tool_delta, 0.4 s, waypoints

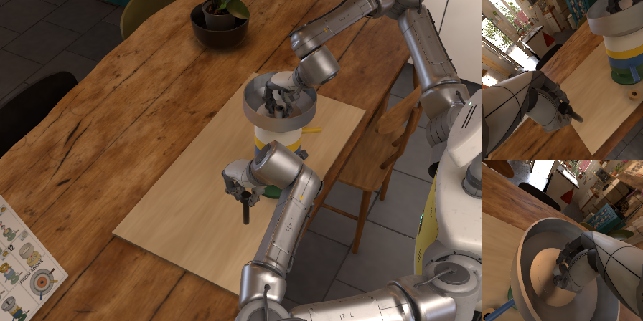R 91 1093 1228, 0 100 3, -71 -2 70, 26, tips 15 29 134, 27 70 136, 6 72 136, -11 47 61. L -3 1092 923, 0 100 0, 71 0 -70, 20, tips 15 -30 134, 26 -66 136, 7 -66 135, -11 -47 60. Base. Camera 1396, -1 72 69, 100 1 0

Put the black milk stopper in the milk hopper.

R500500501500500500524t498485500i499510500m500509499r500498509 L500500500500500500485t495479494i498511497m499510496r500501500 B500500500
